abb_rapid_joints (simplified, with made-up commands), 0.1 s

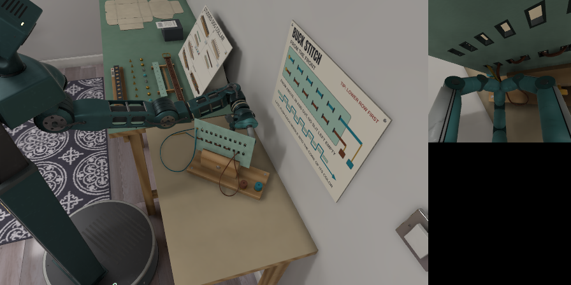R joints 33 67 36 -91 -94 -117, 421 -482 109, -59 -52 -62, 24 62 -75, 1, tips 0 -9 137, 9 5 136, -7 4 136. Torso joints 444. Base. Camera -193 -754 889, 56 37 -74, 59 -81 4
MoveAbsJ [32.8,66.7,35.7,-91.2,-94.4,-116.5], v10, fine, tool0;
g_MoveTo 1.5;
Set_thumb [0.0,-8.8,137.0];
Set_index [9.2,5.3,136.5];
Set_middle [-6.7,3.9,136.5];
Set_torso [444.5];
Set_base [0.0,0.0,0.0];

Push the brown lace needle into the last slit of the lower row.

MoveAbsJ [32.6,65.9,36.4,-91.0,-94.5,-116.6], v100, fine, tool0;
g_MoveTo 0.0;
Set_thumb [0.0,-6.1,135.7];
Set_index [4.4,2.4,134.7];
Set_middle [-5.1,3.1,134.8];
Set_base [0.1,0.0,0.1];
